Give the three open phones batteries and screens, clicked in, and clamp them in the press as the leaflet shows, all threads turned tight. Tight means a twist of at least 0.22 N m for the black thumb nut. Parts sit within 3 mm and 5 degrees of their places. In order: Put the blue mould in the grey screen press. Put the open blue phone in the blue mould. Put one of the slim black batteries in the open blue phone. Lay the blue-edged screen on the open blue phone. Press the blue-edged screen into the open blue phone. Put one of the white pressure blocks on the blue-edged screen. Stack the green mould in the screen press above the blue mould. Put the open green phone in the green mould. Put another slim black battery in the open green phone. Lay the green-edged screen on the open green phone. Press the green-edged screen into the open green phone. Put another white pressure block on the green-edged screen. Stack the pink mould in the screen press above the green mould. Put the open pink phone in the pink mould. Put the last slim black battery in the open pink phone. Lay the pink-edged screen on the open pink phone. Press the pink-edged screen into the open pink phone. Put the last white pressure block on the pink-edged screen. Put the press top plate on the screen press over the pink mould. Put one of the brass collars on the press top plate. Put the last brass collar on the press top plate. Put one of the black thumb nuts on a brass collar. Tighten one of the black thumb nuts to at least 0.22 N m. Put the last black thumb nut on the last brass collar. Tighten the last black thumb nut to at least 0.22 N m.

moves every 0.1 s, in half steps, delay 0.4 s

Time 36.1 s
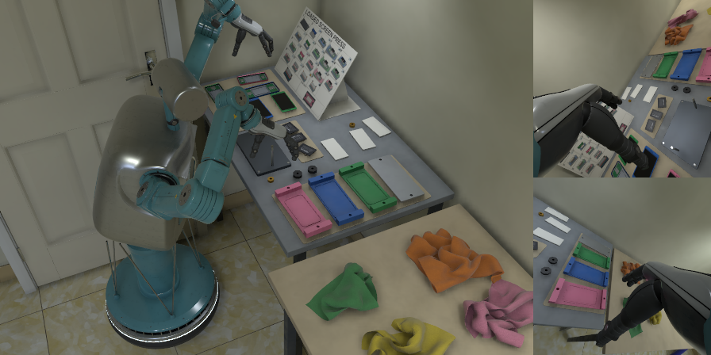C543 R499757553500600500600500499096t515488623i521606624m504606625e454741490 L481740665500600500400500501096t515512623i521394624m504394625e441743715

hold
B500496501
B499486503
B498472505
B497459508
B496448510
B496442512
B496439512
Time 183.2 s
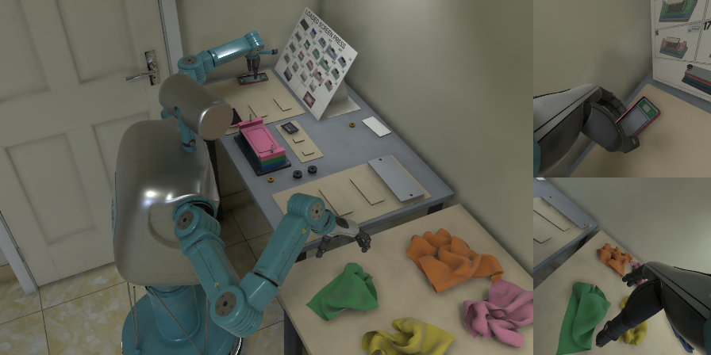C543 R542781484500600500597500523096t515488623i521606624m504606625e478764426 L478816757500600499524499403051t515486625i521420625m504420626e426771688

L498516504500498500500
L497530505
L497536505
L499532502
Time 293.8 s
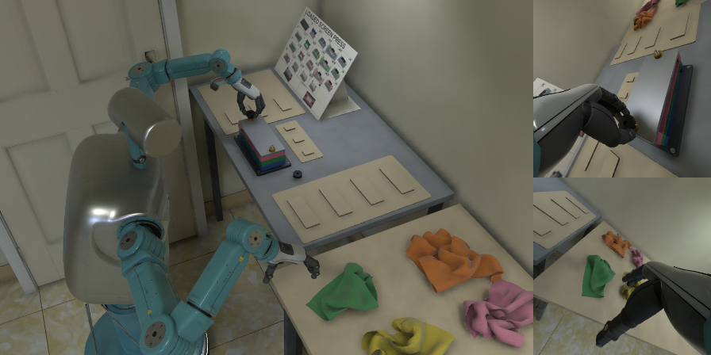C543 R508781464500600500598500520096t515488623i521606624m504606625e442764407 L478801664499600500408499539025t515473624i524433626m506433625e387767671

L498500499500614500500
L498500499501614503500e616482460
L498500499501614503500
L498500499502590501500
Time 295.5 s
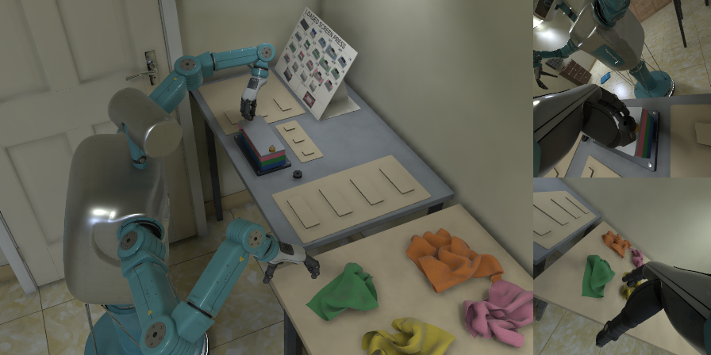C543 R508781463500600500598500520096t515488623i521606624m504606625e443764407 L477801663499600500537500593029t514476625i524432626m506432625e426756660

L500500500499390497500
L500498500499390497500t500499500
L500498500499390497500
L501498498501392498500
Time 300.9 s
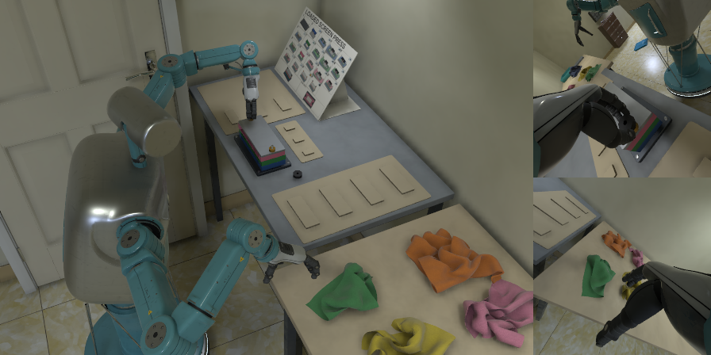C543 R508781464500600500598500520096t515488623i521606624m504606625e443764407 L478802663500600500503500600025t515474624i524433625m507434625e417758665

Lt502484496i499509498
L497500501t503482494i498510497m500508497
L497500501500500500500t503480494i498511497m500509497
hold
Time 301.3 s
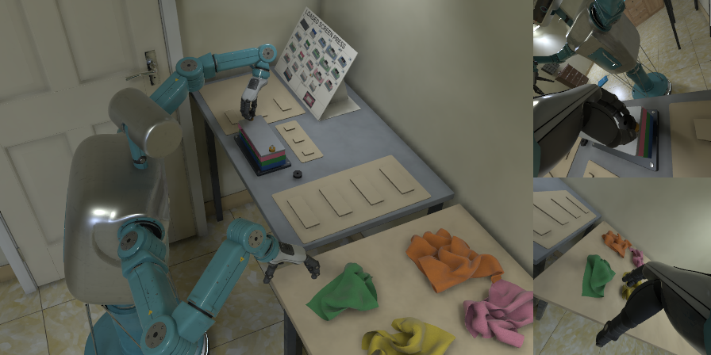C543 R508781464500600500598500520096t515488623i521606624m504606625e443764407 L478802663500600500545500590025t516474624i524433625m506434625e428757659

hold
L497500501500496500500t501489497i499506498m500505498
L499500502500492500500t500499500i500501500m500501500
L499500502502486501500t500501500i500499500m500499500
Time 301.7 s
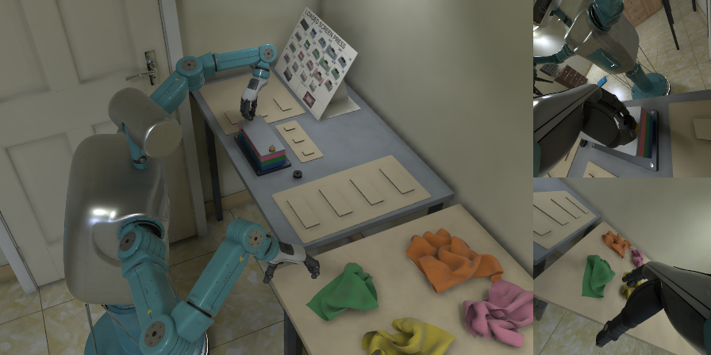C543 R508781464500600500598500520096t515488623i521606624m504606625e442763407 L478802663499600500545500589025t516474624i523433625m506435625e428757659

L499500502502478501500t500501500i500498500m500498500
L499500502501462498500t501502500i500498500m500498500
L499500502501446498500t501502500i500497500m500498500
L499500502501422498500t501505500i500495500m500493500e425502534
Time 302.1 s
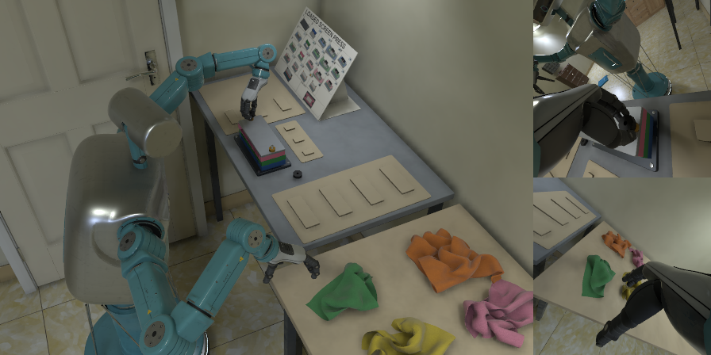C543 R508781464500600500598500520096t515488623i521606624m504606625e442763407 L478802663499600500542501591027t515476624i523433626m506434626e428757659

L500500500500402500500t500504500
L498500499498392499500i500497500
L498500499499390497500
L500498500501388498500
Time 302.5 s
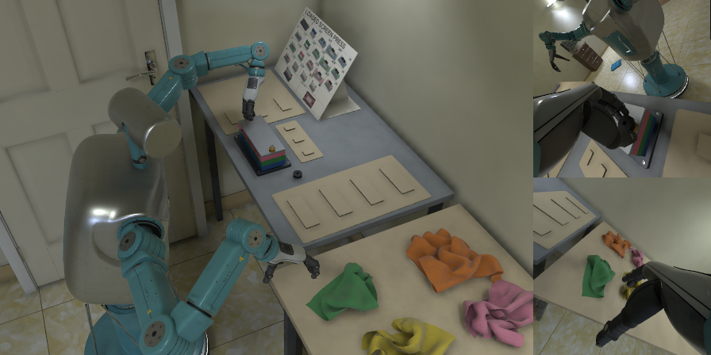C543 R508781464500600500598500520096t515488623i521606624m504606625e442764407 L478802664499600501512499599032t516478624i524430626m506431626e421757663

L501498498501390498500
L501498498500392496500
L501498498500394496500
L500500500499394497500
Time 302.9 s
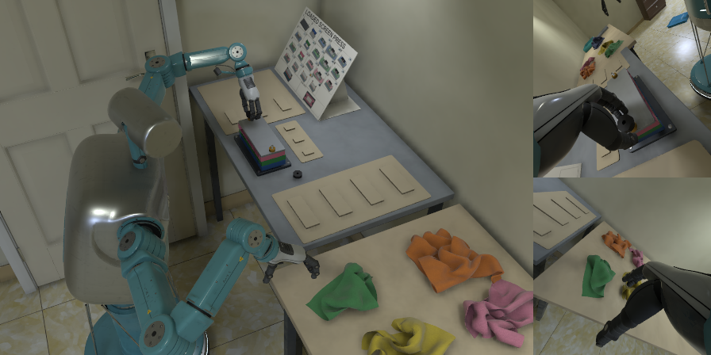C543 R508781464500600500598500520096t515488623i521606624m504606625e442764407 L477802664498600501439498579040t516481624i524426626m506425626e400761670

L501498498501396498500
L500500500500394500500
L502500501501390498500
Re500502500 L502500501501390498500e559454498
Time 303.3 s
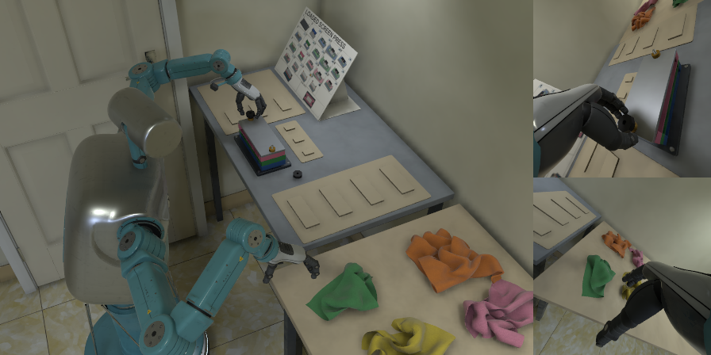C543 R508781464500600500598500520096t515488623i521606624m504606625e442763407 L477802663499600500400499503040t516481624i524426626m506425626e384769671

L503498499501390498500
L502498501502388501500
L500502500501388503500e597444475
L500502500502390501500
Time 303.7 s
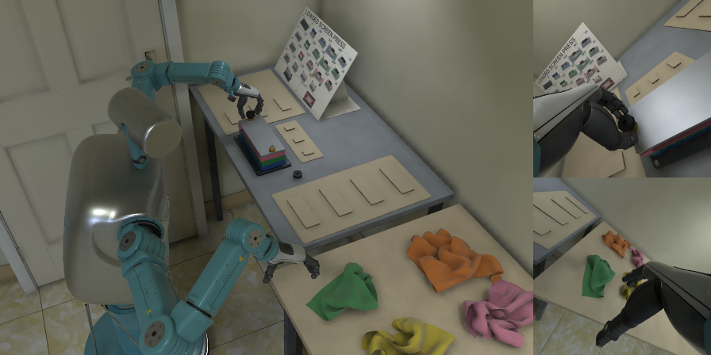C543 R508781464500600500598500520096t515488623i521606624m504606625e442763407 L477802663499600500421499439040t516481624i524426626m506425626e387767671

L499498502502392501500e587462465
L498500499500424500500
hold
L500500500499494502500
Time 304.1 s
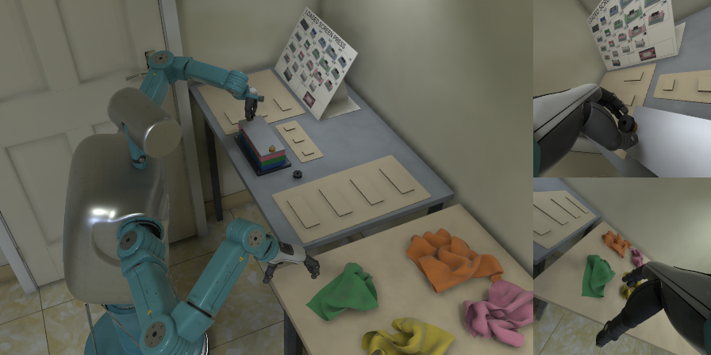C543 R508782464500600500598500520096t515488623i521606624m504606625e442764407 L478802663500600500489500401040t516481624i524426626m506425626e405756668

hold
hold
Lt499497500i500502500m501502500
Lt499492500i500508500m501508500
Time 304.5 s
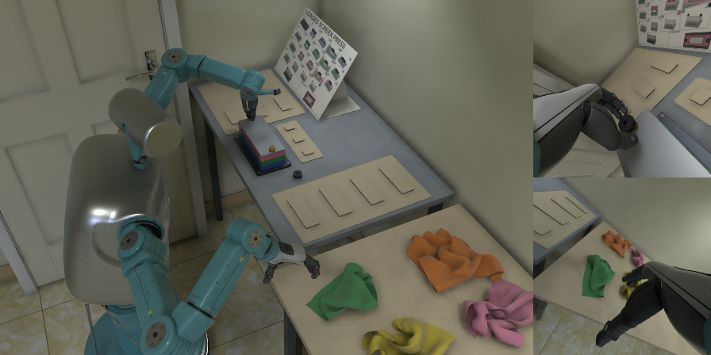C543 R508781464500600500598500520096t515488623i521606624m504606625e443764407 L477801663500600500532500405040t516481624i524426626m506425626e417751663

Lt500495500i500505500m500506500
Lt501493499i500503499m500503499
Lt500501500i500501500m500501500
Lt500494499i500505499m500504499
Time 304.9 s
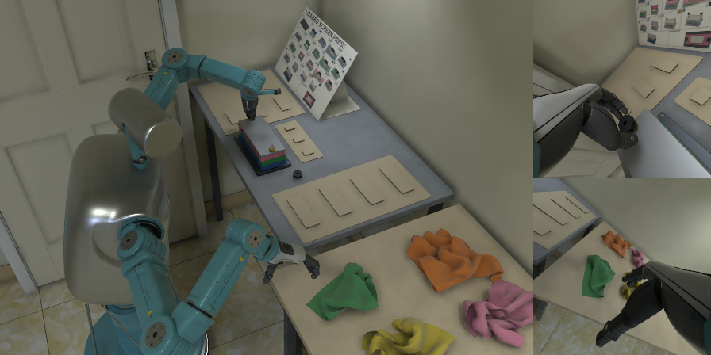C543 R508781464500600500598500520096t515488623i521606624m504606625e443764407 L478801663499600500532500405037t515480624i524427626m506426626e417751663

Lt501487497i499508499m499508498
Lt502481494i499510497m499510496
hold
L500500500500502500500t502481495i499510497m500509497
L500500500500508500500
L500500500500518500500
L500500500500532500500
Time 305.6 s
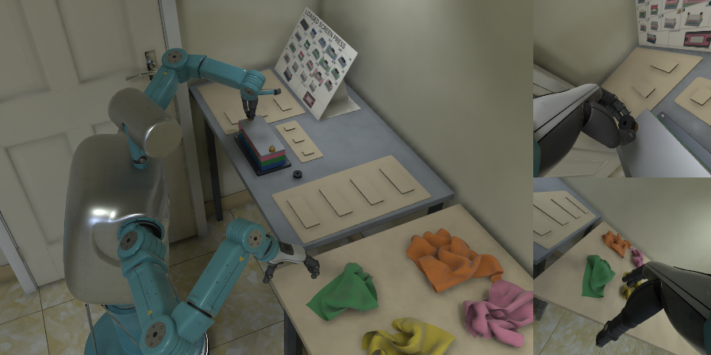C543 R508781464500600500598500520096t515488623i521606624m504606625e443764407 L478802663499600500532500405025t515474624i524433625m506433625e417751663

L500500500500562500500
L500500500500592500500
L500500500498610499500e403538530
L500500500498614499500
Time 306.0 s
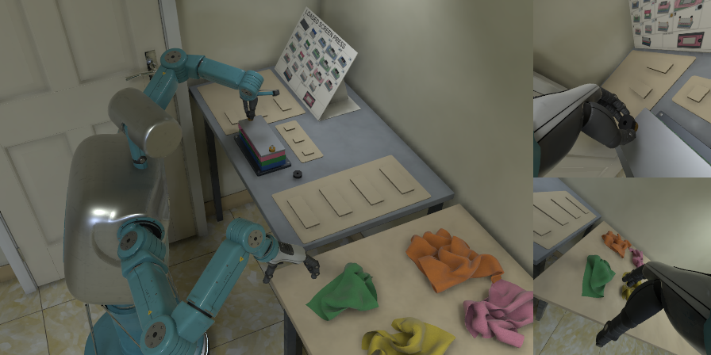C543 R508781464500600500598500520096t515488623i521606624m504606625e443764407 L477802663499600500523500403025t515473624i524433625m506434625e416751663

L500500500500614500500
L500500500500614500500
L498500499499612502500
L498500499497610501500
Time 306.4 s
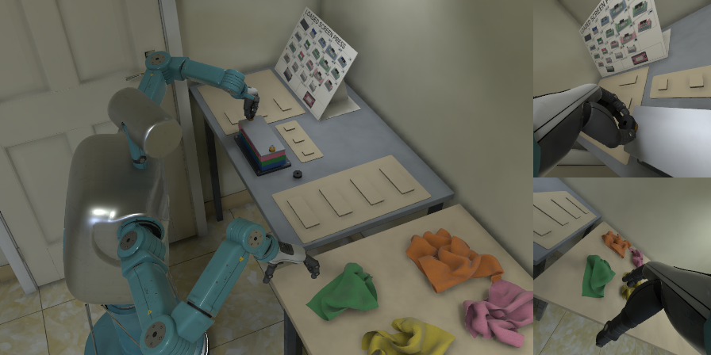C543 R508781464500600500598500520096t515488623i521606624m504606625e442764407 L477802663499600500457500410025t515473624i524433625m506433625e402756668

L500502500498608499500
L500502500498606499500
L500500500500606500500
Re500502500 L498502499500608500500e554466500
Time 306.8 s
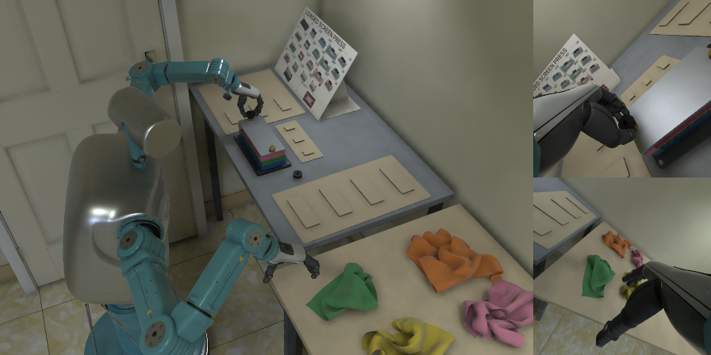C543 R508781464500600500598500520096t515488623i521606624m504606625e442764407 L477802663499600500405499470025t515473624i524433625m506433625e386767671

L498502499500610500500t500482495i498511498
L498500499500612500500
L500502500499614502500
L500502500500616500500e613472471
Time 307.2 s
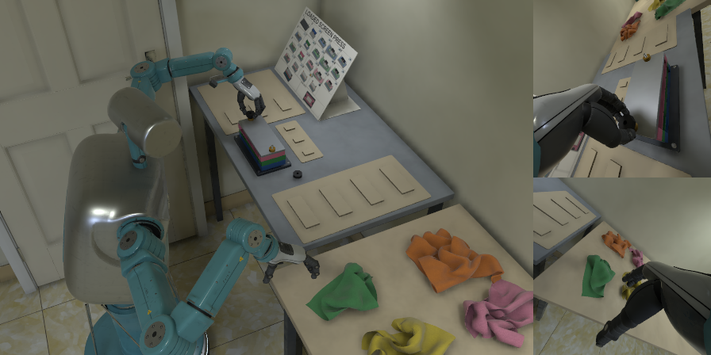C543 R508781464500600500598500520096t515488623i521606624m504606625e442764407 L478802664499600500411499545025t515473624i524433625m506433625e387767671

L500502500502616501500
L500500500502614501500
L500500500502592501500
L500502500502550501500
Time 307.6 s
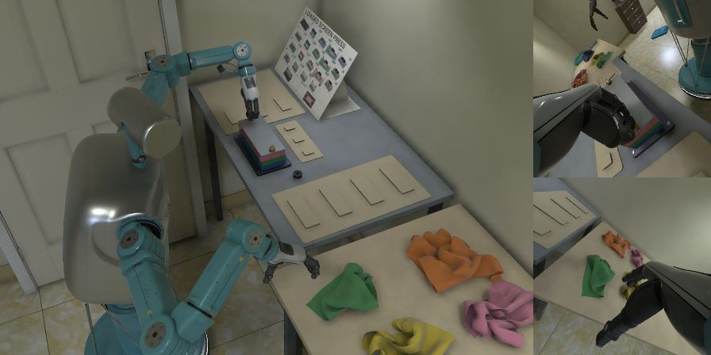C543 R508781464500600500598500520096t515488623i521606624m504606625e442764407 L478802663499600499472500596025t514473624i524433626m506433625e405760669

L500500500502516501500
hold
Lt503481494i498510497
Lt501489497i499506498m500505498
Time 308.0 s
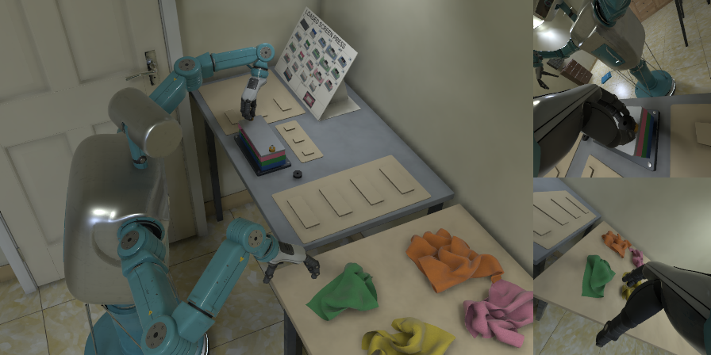C543 R508781464500600500598500520096t515488623i521606624m504606625e443764407 L478802663500600499542501591025t514474624i524433626m506434625e426757661

L500500500500498500500t500499500i500501500m500501500
L500500500500492500500t500501500i500499500m500499500
L500500500500484500500t500501500i500498500m500498500e487492504
L500500500500472500500t500501500i500498500m500498500
L499500502500458500500t500502500i500497500m500497500
L499502502503438499500t501506500i500494500m500494500
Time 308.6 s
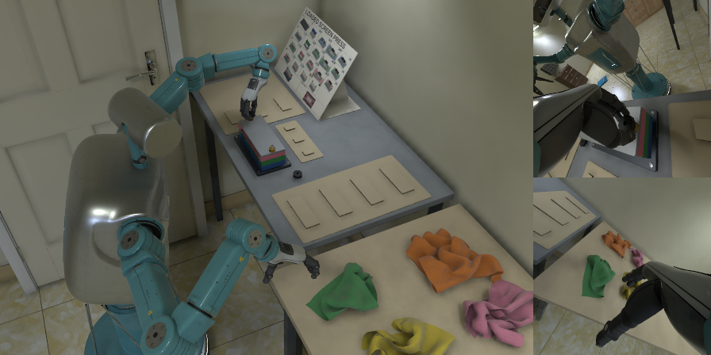C543 R508781464500600500598500520096t515488623i521606624m504606625e443764407 L478802663499600500543500590027t514475624i524433626m506433625e427758660

L500500500503414499500t501505500
Re500502500 L498500499501396498500t501503500e395512537
L499498502499390497500t501500500
L500500500499390497500
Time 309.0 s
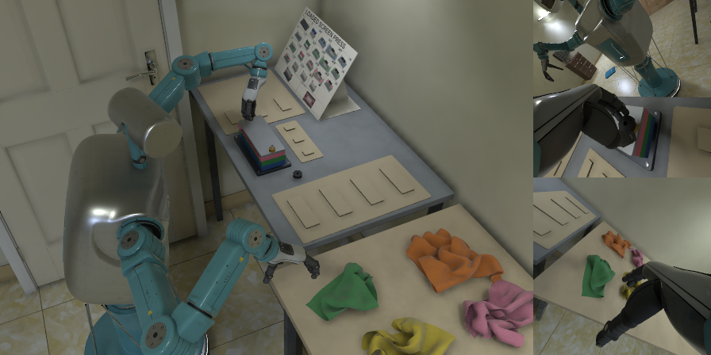C543 R508781463500600500598500520096t515488623i521606624m504606625e443764407 L478802663499600500525500597031t514477624i524430626m506431625e423757662

L500500500499390497500
L500498500499392497500
L500498500501394498500
L501500498501396498500
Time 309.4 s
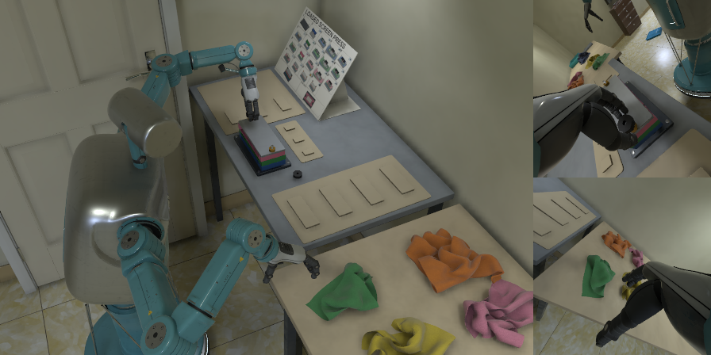C543 R508781464500600500598500520096t515488623i521606624m504606625e443765407 L477802664499600501448498586040t515481624i524425626m506426625e398761670

L501498498501396498500
L500498500499396497500
L500500500501392498500
L500500500501390498500
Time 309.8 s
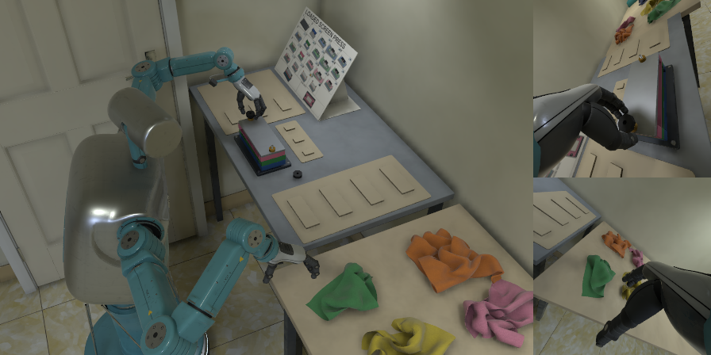C543 R508781464500600500598500520096t515488623i521606624m504606625e443765407 L477802664498600501406498534040t515481624i524425626m506425625e387767671

L503500499501390498500e565454495
L502500501500390500500
L502500501502390501500e592442481
L500502500502390501500e599444471
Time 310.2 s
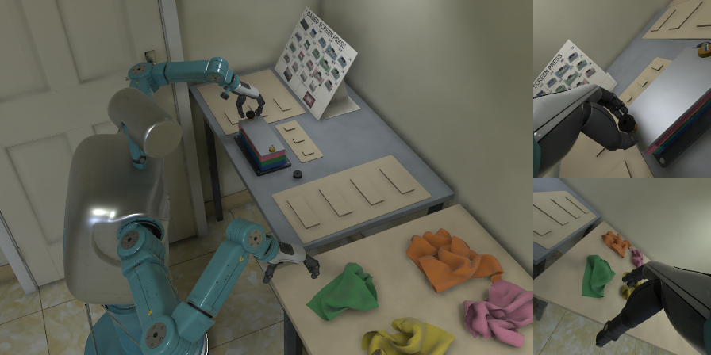C543 R508781464500600500598500520096t515488623i521606624m504606625e443764407 L477802663499600500413499450040t515481624i524425626m506425625e388766671

L499498502502390501500
L497498501502404501500
L500500500501442503500
hold
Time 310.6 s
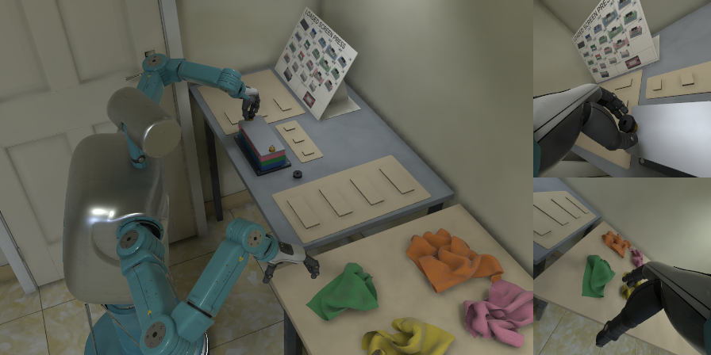C543 R508781464500600500598500520096t515488623i521606624m504606625e443764407 L477802663500600500465500406040t515481624i524425626m506425625e401758669

hold
hold
Lt500496500i500505500m500504500
Lt500490500i500511500m500510500
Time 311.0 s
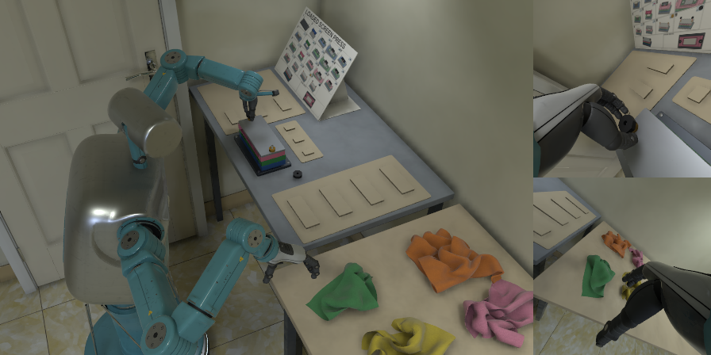C543 R508781464500600500598500520096t515488623i521606624m504606625e443765407 L478802663500600500528501404040t515481624i524425626m506425625e417752663

Lt500497500i500502500m500502500
Li500502500m500501500
Lt500496499i500504499m500503499
Lt501488497i499509498m500507498
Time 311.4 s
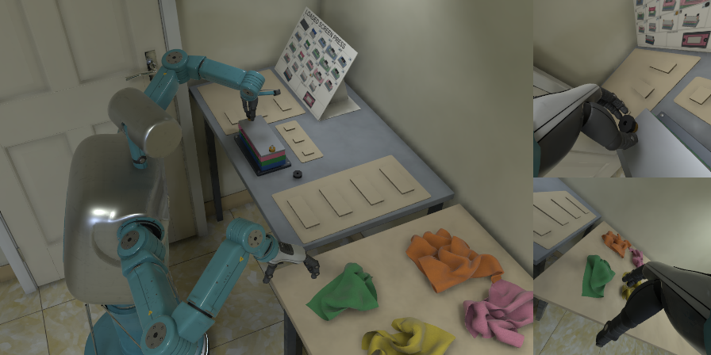C543 R508781464500600500598500520096t515488623i521606624m504606625e443765407 L478802663499600500529501404035t515479624i524428626m506428625e417752663

Lt501481495i499511497m500510497
Lt502480495i498511497m500509497
hold
L500500500500504500500t501485496i499509498m500506498
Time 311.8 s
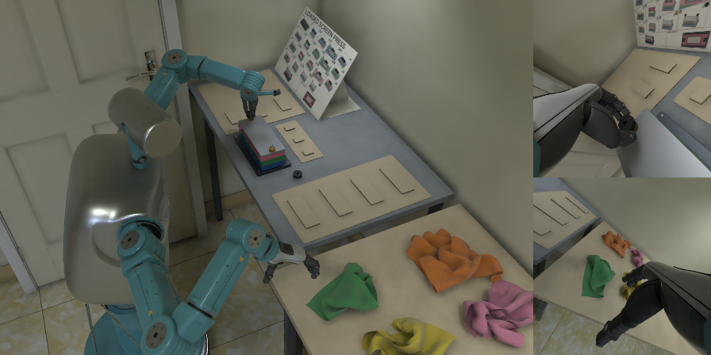C543 R508781464500600500598500520096t515488623i521606624m504606625e443765407 L478802663499600500529501404029t515476624i524432626m506431625e417752663

L500500500500512500500t501487497i499508498m500505498
L500500500500524500500
L500500500500542500500e464504513
L500500500498574499500
L500500500498600499500
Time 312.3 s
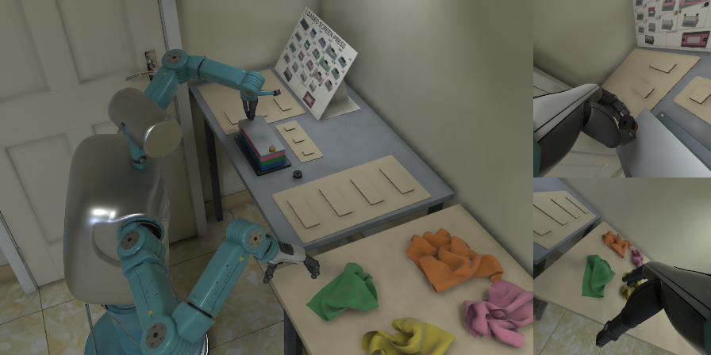C543 R508781464500600500598500520096t515488623i521606624m504606625e443765407 L477802663499600500528501404025t515474624i524433625m506434625e417752663

L500500500498612499500m500506498
L500500500499614502500t501484496i499510498m500507498
L498500499499614502500t501482495i498511497m500508497
L498500499500612500500t501481494
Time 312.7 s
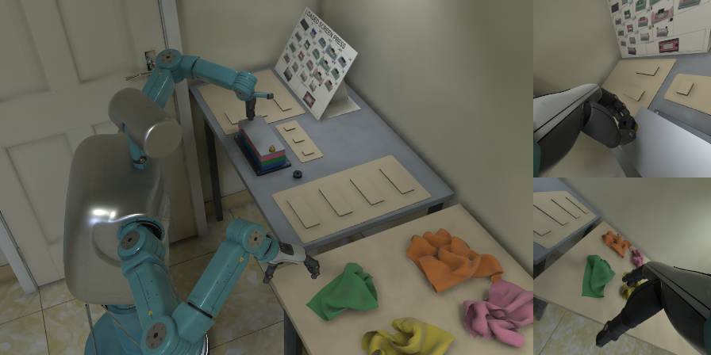C543 R508781463500600500598500520096t515488623i521606624m504606625e443765407 L478802663499600500496500400025t515474624i524433625m506433625e409754666

L498502499498610499500
L498502499497610501500
L500500500497606501500t502482495
L500500500497604501500
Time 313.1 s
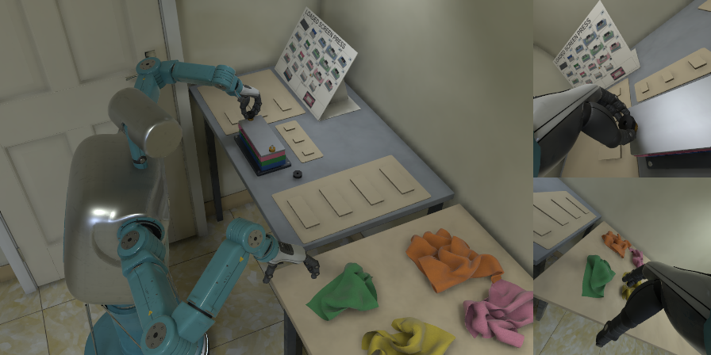C543 R508781464500600500598500520096t515488623i521606624m504606625e443765407 L478802663499600500424499435025t515474624i524433626m506433625e390765671

L500502500499606502500e541472503
L500502500500608500500
Re498500499 L498500499500610500500e580456493
L500500500499612502500
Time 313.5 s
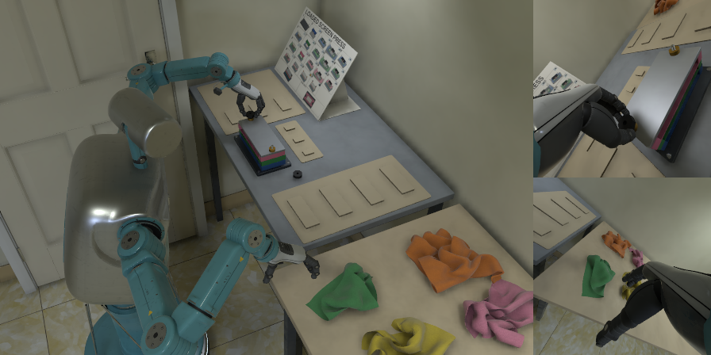C543 R508781464500600500598500520096t515488623i521606624m504606625e443765407 L477802663499600501400499508025t515473624i524433626m506433625e384769671

L500500500500614500500
L498500499500614500500e616476468
L500500500502614501500
L500500500502612501500
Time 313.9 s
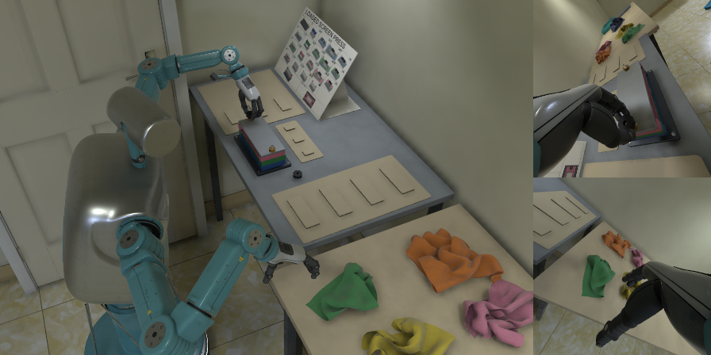C543 R508781464500600500598500520096t515488623i521606624m504606625e443764407 L478802664499600500443500582025t515473624i524433626m506433625e402760669

L498500499499576502500t501484496m500507498
L498500499501532503500t501482495m500508498
hold
hold
